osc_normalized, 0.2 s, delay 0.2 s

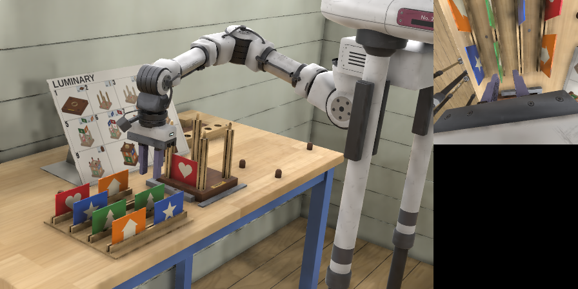R 519 408 953, 0 0 -100, 98 22 0, 30. Base. Camera -516 1288 1509, 64 -69 -33, -71 -70 7

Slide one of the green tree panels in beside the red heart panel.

[-0.034, 0.034, -0.007, 0.000, 0.000, 0.000, 0.46, 0.000, 0.000, 0.000]
